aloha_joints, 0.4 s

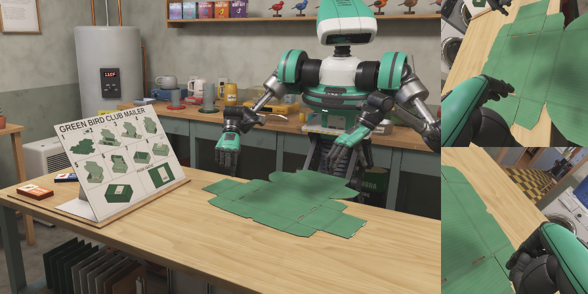R joints 41 29 -26 90 38 -64 4, 626 -176 80, 14 7 -99, 92 35 15, 0, tips 21 44 81, 17 48 124, 6 44 74, -10 40 66, -22 38 60. L joints 41 40 -28 111 62 -88 -12, 482 159 124, -5 10 -99, -61 78 11, 96, tips 15 12 123, 21 -106 124, 4 -106 125, -13 -107 122, -28 -104 102. Torso joints 265. Base. Camera 1692 423 522, -82 -50 -28, -52 85 0
[0.718, 0.706, -0.486, 1.932, 1.081, -1.529, -0.208, 1.00, 0.015, 0.012, 0.123, 0.021, -0.106, 0.124, 0.004, -0.106, 0.125, -0.013, -0.107, 0.122, -0.028, -0.104, 0.102, 0.713, 0.503, -0.451, 1.570, 0.669, -1.122, 0.062, 0.00, 0.021, 0.044, 0.081, 0.017, 0.048, 0.124, 0.006, 0.044, 0.074, -0.010, 0.040, 0.066, -0.022, 0.038, 0.060, 0.265, 0.000, 0.000, 0.000]

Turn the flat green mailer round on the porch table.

[0.927, 0.423, -0.697, 1.535, 1.086, -1.505, -0.549, 1.00, 0.015, 0.012, 0.123, 0.021, -0.106, 0.124, 0.004, -0.106, 0.125, -0.013, -0.107, 0.122, -0.028, -0.104, 0.102, 0.735, 0.577, -0.376, 1.350, 0.983, -0.986, -0.359, 0.00, 0.021, 0.044, 0.080, 0.018, 0.048, 0.125, 0.006, 0.043, 0.074, -0.010, 0.040, 0.066, -0.022, 0.038, 0.061, 0.265, 0.000, 0.000, 0.000]
